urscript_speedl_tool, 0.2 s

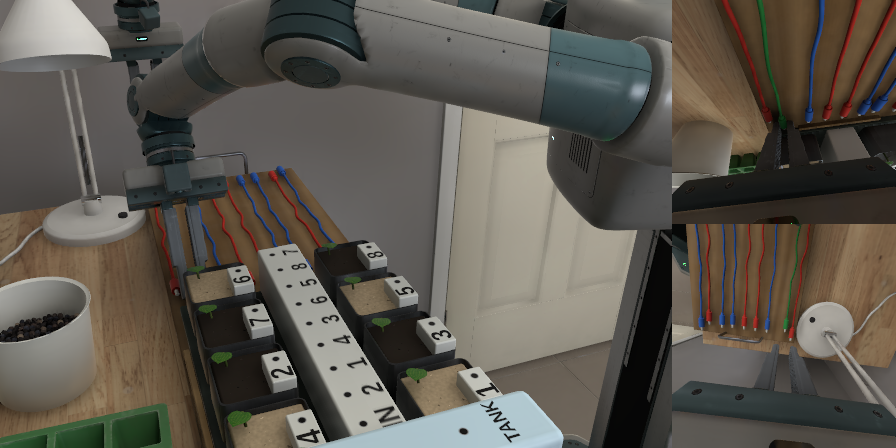R -317 362 1077, -1 100 3, -94 0 -33, 19. L -187 466 721, 21 81 -55, 94 0 35, 12. Base. Camera 520, 0 46 89, 100 1 0

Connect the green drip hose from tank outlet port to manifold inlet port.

speedl(in_tool([0.000, 0.000, 0.000, 0.00, 0.00, 0.00]), a=5) # right
rq_move(217) # right
speedl(in_tool([0.001, 0.025, -0.006, 0.02, -0.01, 0.04]), a=5) # left
rq_move(238) # left
set_base([0.000, 0.000, 0.00])
